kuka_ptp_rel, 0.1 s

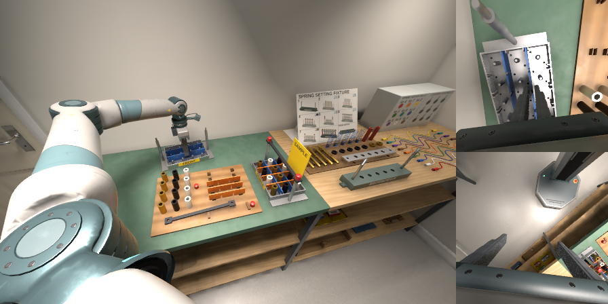R joints 123 56 -95 124 -62 98 -111, 444 -274 329, 0 0 -100, 0 100 0, 128. L joints 91 76 -103 83 -88 78 -24, 536 642 44, 0 0 -100, -51 -86 0, 14. Torso joints 726. Base. Head 37 39. Camera 123 53 602, 62 47 -63, 60 -80 0

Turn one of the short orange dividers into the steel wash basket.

L: PTP_REL {A1 1.12, A2 0.26, A3 0.66, A4 0.54, A5 -0.04, A6 1.75, A7 0.28}
